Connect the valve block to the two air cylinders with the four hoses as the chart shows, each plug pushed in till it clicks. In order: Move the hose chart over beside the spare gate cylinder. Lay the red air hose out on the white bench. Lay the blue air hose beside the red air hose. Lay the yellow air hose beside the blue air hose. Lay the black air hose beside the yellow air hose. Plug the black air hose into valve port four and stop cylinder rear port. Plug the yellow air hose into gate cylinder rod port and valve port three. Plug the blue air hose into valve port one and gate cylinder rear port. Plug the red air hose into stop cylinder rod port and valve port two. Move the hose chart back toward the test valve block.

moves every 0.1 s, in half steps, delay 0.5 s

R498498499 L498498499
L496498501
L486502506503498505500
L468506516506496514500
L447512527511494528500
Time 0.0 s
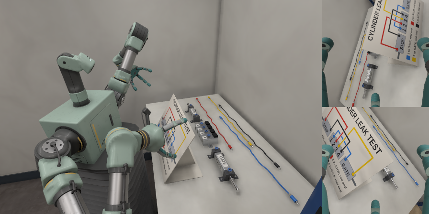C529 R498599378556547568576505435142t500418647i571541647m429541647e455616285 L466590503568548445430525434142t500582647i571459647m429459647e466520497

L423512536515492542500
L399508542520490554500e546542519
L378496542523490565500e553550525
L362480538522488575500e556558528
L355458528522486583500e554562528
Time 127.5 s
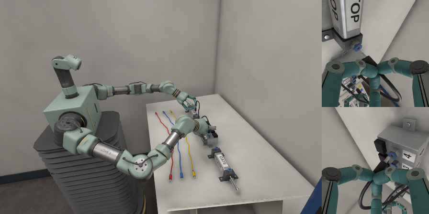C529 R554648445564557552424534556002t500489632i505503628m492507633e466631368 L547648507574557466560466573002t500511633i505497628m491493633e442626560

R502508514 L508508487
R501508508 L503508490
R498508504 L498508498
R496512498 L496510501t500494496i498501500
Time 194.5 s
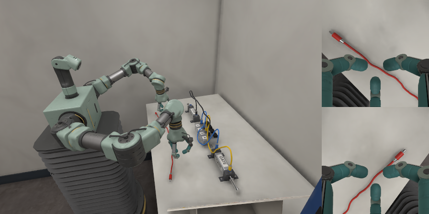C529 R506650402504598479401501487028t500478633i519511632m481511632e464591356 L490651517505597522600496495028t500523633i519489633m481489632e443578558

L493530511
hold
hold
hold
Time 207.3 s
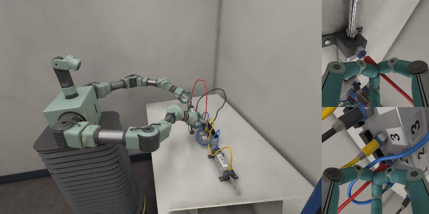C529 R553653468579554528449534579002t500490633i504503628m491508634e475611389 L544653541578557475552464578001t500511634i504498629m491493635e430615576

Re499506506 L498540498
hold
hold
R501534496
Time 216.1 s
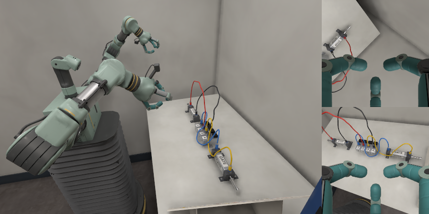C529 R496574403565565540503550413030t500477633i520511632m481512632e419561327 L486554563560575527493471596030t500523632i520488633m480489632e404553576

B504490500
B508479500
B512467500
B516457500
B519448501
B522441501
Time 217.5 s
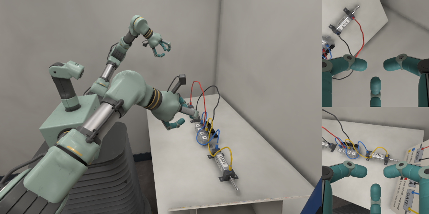C529 R516574366565565540503550413030t500477633i520511632m481512632e437561293 L505554526560575527493471596030t500523632i520488633m480489632e421553542

B511469500
B507481500
hold
hold
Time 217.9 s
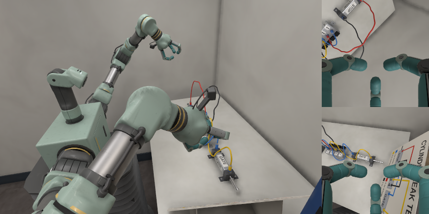C529 R529574342565565540503550414030t500477633i520511632m481512632e450561269 L518554502560575527493471595030t500523632i520488633m480489632e433553518

hold
hold
hold
hold
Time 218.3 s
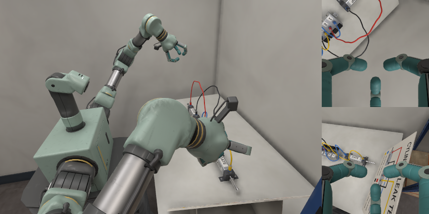C529 R534574331565565540503550414030t500477633i520511632m481512632e457560256 L523554491560575527493471595030t500523632i520488633m480489632e440553506

hold
hold
hold
Ri501500501m499500501
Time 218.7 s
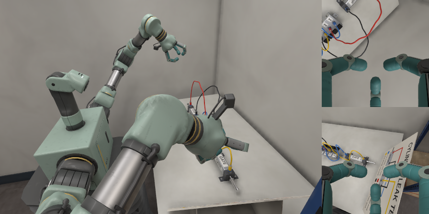C529 R533574333565565540503550413030t500477633i520511632m481512632e457561256 L522554493560575527493471596030t500523632i520488633m480489632e440553506

R498498500t500492507i507504507m492504507
Rt500478513i524514515m476513515
Rt500454515i539523515m460523515
Rt500455508i539523508m461523508
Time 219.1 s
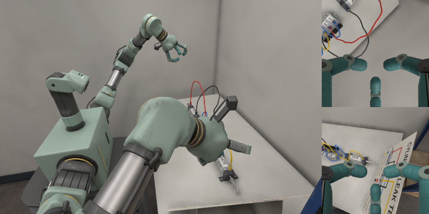C529 R534574332565565540503550413030t500477633i520511632m481512632e457561256 L523554492560575527493471595030t500523632i520488633m480489632e440553505

Rt500463501i531518500m469518500
hold
hold
hold
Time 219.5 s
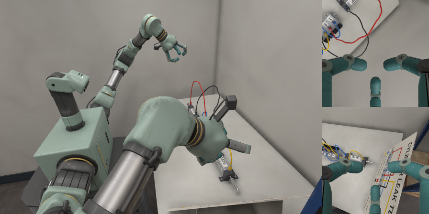C529 R534574332565565540503550413059t500463643i533519643m467519644e457561256 L523554492560575527493471596030t500523632i520488633m480489632e440553505

R512512483t500506500i496498500m504498500
R529526465t500513500i490494500m510494500
R548544444
R555554431t500509499i491495499m508495499
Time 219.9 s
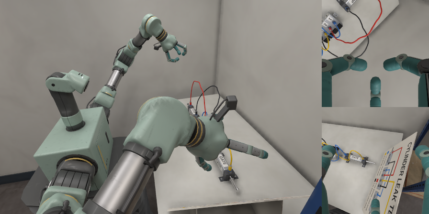C529 R534574332565565540503550413142t500419647i570540647m430540647e457561256 L523554492560575527493471596030t500523632i520488633m480489632e440553505

R548560428500500498500t500505499i491495499m508495499
R531562431t500504499i490495499m509495499
R515556444t500505500i490494500m510494500
R504546456t500507500i489494500m510494500
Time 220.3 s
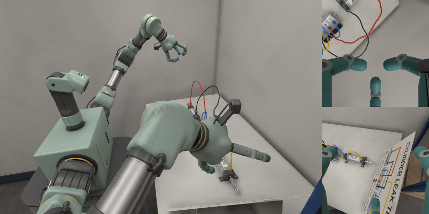C529 R537577328565565540503550413126t500430647i562536647m438536648e457564254 L523554492560575527493471596030t500523632i520488633m480489632e440553505

R499530474t500508500i489493500m511494500
R498514486t500508500i489494500m510494500
Rt500508500i489494500m510494500
Rt500508500i491495500m510494500
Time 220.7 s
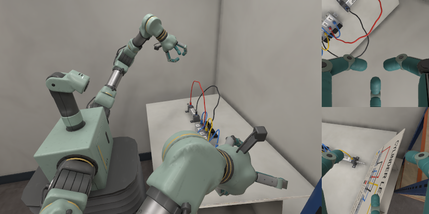C529 R544586319565565540504550413109t500435646i553531646m446531646e457571251 L523554492560575527493471596030t500523632i520488633m480489632e440553505

Rt500508500i496497500m504498500
Rt500510500i497498500m504498500 L498498500
Rt500512500m503499500
Rt500504500i493496499m508496499
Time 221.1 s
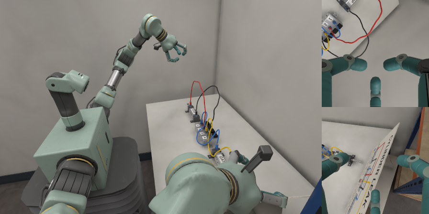C529 R544591314565564540504550413084t500444647i540523646m458524647e455576248 L523554492560575527493471595030t500523632i520488633m480489632e440553505

Rt500512497i481489494m519489494
R498498502t500502500i499499500m502499500
R496510498t500500501i502501501m499500501
R495528493t500502502i504502503m496502503
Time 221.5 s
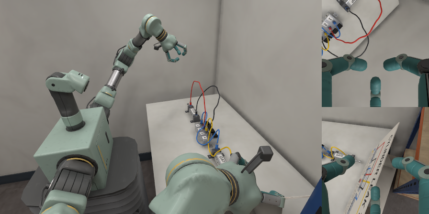C529 R544591314565565540504550413067t500455647i534520646m465520647e455577248 L523554492560575527493471595030t500523632i520488633m480489632e440553505

R493548489
R492562487t500506500
R493568491t500505499i495498499m505497499
R496570503t500513496i484491494m516491494e495526491
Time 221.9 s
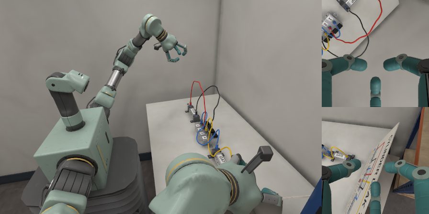C529 R544591314565565540504550413046t500464646i524514644m476514645e455577248 L523554492560575527493471595030t500523632i520488633m480489632e440553505

R498568516500502498500t500502500i500501500m500499500e501516496
R501562526i504502501m496502501
R500552528
R501542524500500500500
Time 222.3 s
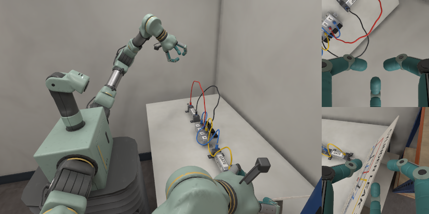C529 R544598312565564540504550413047t500467647i527515646m473516647e454580246 L523554492560575527493471595030t500523632i520488633m480489632e440553505

R500526518
hold
hold
Rt500502500i499500500m501500500
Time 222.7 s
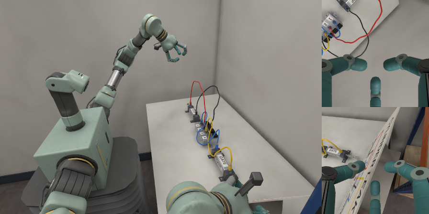C529 R544609314566564539503550413040t500471646i524514646m476513646e453584245 L523554492560575527493471595030t500523632i520488633m480489632e440553505

Rt500506500i497498500m504498500
hold
Rt500506500i497498500m504498500
Rt500505500i497498500m504498500
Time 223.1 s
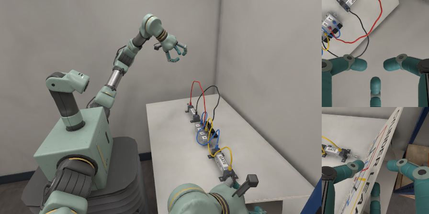C529 R544614317566564539503550413044t500470647i526515646m474515646e455585245 L523554492560575527493471595030t500523632i520488633m480489632e440553505

Rt500505500i497498500m504498500
Rt500505500i497498500m504498500
Rt500505500i497498500m504498500
Rt500505500i497498500m504498500
Rt500505500i496498500m504497500
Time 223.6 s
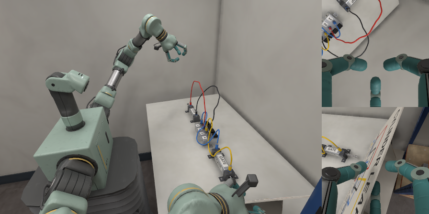C529 R544614317566564540503550413036t500476647i524514646m477513646e455585245 L523554492560575527493471595030t500523632i520488633m480489632e440553505

Rt500505500m504497500
Rt500505500i496498500m504497500
Rt500505500i496498500m504498500
Rt500506500m504498500
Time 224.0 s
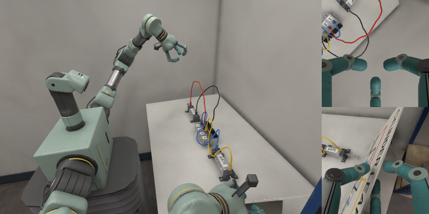C529 R544614317566564540503550413026t500482647i520511646m481511646e455585245 L523554492560575527493471595030t500523632i520488633m480489632e440553505

Rt500501499i496498500m504498500
Rt500499499i496498500m500499500
Ri496498500
Ri496498500
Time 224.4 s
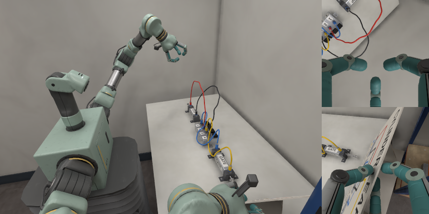C529 R544614317566564540503550413016t500488647i517509646m486508647e455585245 L523554492560575527493471595030t500523632i520488633m480489632e440553505

Ri496497500
Ri496497500
Ri499499499m502499499
Rt500511494i487492491m515492491
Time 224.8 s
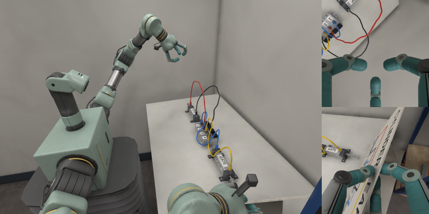C529 R544614317566564540503550413009t500489647i512507646m489507647e455585245 L523554492560575527493471595030t500523632i520488633m480489632e440553505

Rt500521488i477486481m525486482
Rt500526483i472483475m528483476
Rt500524484i475483477m524484479
R496486512i475483478m525484478
R496468528
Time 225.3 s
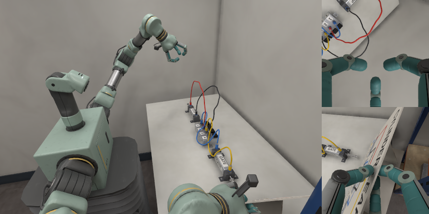C529 R544614317566564539503550413007t500488647i508505647m489506646e455585245 L523554492560575527493471595030t500523632i520488633m480489632e440553505

R497442540
R496418544i474483477
R496406534
R495404522
R495424507e504460517
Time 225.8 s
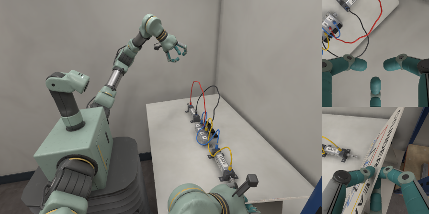C529 R544613318566564540503550413000t500492645i505505644m494505644e456584246 L523554492560575527493471595030t500523632i520488633m480489632e440553505

R496450501
R496476499502500500500
hold
hold
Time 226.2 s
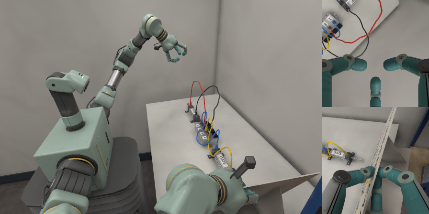C529 R544604323566564539503550413000t500492645i505504644m495506644e458578249 L523554492560575527493471595030t500523632i520488633m480489632e440553505

hold
R474498501500494498500
R447498503500488500500
R413500505500480500500
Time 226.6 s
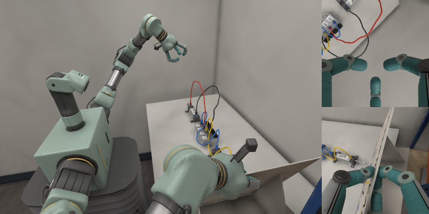C529 R544595324566564539503550413000t500492645i505504644m496506644e458573251 L523554492560575527493471596030t500523632i520488633m480489632e440553505

R388500506500474500500
R372502508500468500500
R367502511500466500500
R372502522500462500500
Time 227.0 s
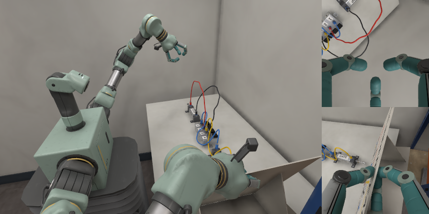C529 R544595324565564540504550414000t500492645i505504644m496506644e458573250 L523554492560575527493471595030t500523632i520488633m480489632e440553505

R384502537500460500500
R408500559500456500500
R431498580502456500500
R455498597502454502500
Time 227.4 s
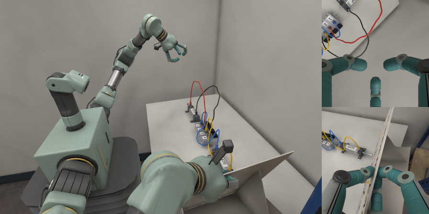C529 R529595325561564547514550414000t500492645i505504644m496506644e451580245 L523554492560575527493471595030t500523632i520488633m480489632e440553505

R468498605502454502500
R476498610500454500500
R480496610500454500500
R479496612500456500500e577438556
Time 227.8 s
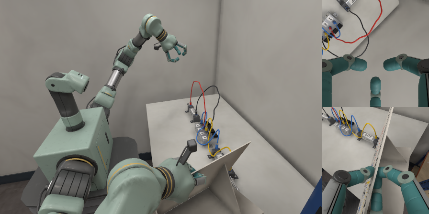C529 R510596330550564558531549419000t500492645i505504644m496506644e446587242 L523554492560575527493471595030t500523632i520488633m480489632e440553505

R481496613502456500500e582442565
R481496615502456500500e586446572
R483496617502454500500
R486496621502456500500
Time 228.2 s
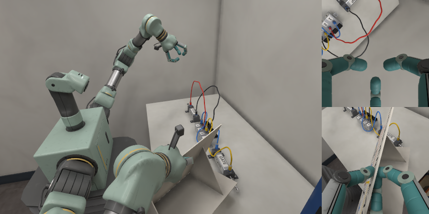C529 R504596346534564569549550429000t500492645i505504644m496506644e453580246 L523554492560575527493471595030t500523632i520488633m480489632e440553505

R492496626502456500500
R497494631502458500500
R501494633502460500500e601482626
R503492633502462500500
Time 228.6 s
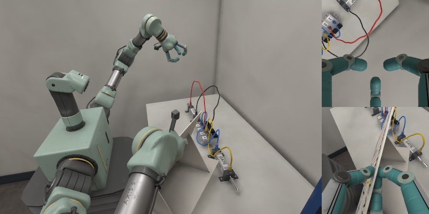C529 R501596363517565574565550442000t500492645i505504644m496506644e465570255 L523554492560575527493471595030t500523632i520488633m480489632e440553505

R505494634502464500500
R507492634502464500500
R507494634500464500500
R509494634502464500500
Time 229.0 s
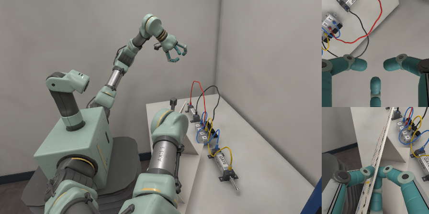C529 R499596382499565576577550459000t500492645i505504644m496506644e480565270 L523554492560575527493471595030t500523632i520488633m480489632e440553505

R509496634502466498500e554518658
R515506631502466500500e544526659
R523522622502470500500
R534548593502476500500
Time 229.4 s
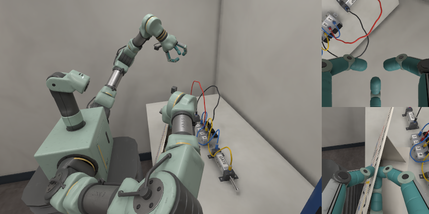C529 R500596403483565574583550475000t500492645i505504644m496506644e494563291 L523554492560575527493471596030t500523632i520488633m480489632e440553505

R547570560
R551578529
R549574510
R540560503
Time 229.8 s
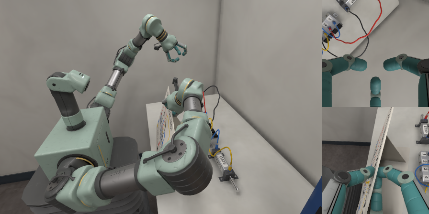C529 R502596424470565570586550492000t500492645i505504644m496506644e504565315 L523554493560575527493471596030t500523632i520488633m480489632e440553505

R530546502t500518489i479487483m519487485
R516530502498500500500t500506497i492495496m507495496
R506516501t500499500i501500500m500501500
Rt500498500i502500500m499501500
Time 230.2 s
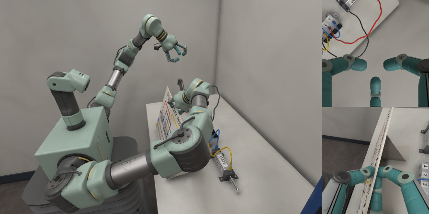C529 R508605437462564567587550501000t500492645i506504644m496506644e508574331 L523554493560575527493471596030t500523632i520488633m480489632e440553505

Rt500497499i503501499m498502499
Rt500497499i503502499m497502499
Rt500489500i510505501m490505501
Rt500488501i510506502m489504503
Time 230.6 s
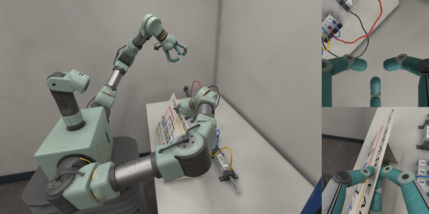C529 R514613438462564567587550501000t500491645i506504645m495506644e510580333 L523554492560575527493471596030t500523632i520488633m480489632e440553505

Rt500492501i509505502m490503503
hold
hold
Rm498501500
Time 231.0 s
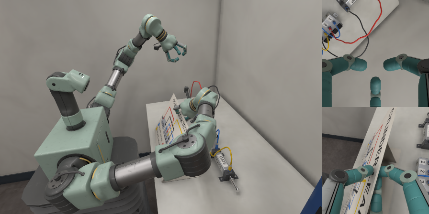C529 R514614438462565566587550501006t500487645i508505645m493507644e510580334 L523554492560575527493471596030t500523632i520488633m480489632e440553505

Ri501500500
hold
hold
hold
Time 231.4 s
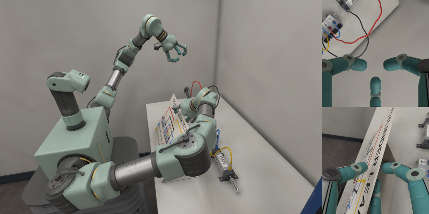C529 R514614438462565566587550501028t500477646i519511647m482511646e510580333 L523554492560575527493471596030t500523632i520488633m480489632e440553505

hold
R499496496
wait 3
R509476495
R521452493
R534422490
R535404482
R511400465
R482404449t500496500i504502500m496502500e482444467
